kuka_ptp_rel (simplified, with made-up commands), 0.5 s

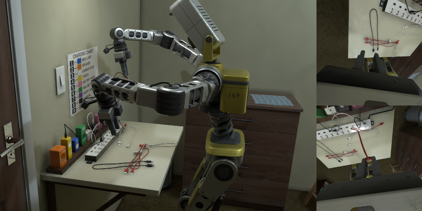R joints 117 25 -105 70 121 -105 41, 481 -155 332, -20 -2 -98, 5 -100 1, 15. L joints 109 77 -107 106 115 -86 27, 374 316 213, -10 -34 -93, 1 -94 35, 27. Torso joints 426. Base. Camera -22 1434 672, 19 -94 -29, -98 -21 3

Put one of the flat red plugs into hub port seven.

R: PTP_REL {A1 14.27, A2 -1.25, A3 -2.32, A4 5.86, A5 4.84, A6 3.32, A7 36.93}
R: GRIP(0.0)
L: PTP_REL {A1 0.15, A2 0.01, A3 0.10, A4 0.03, A5 0.08, A6 -0.20, A7 0.11}
SET_torso({t1 -1.3})
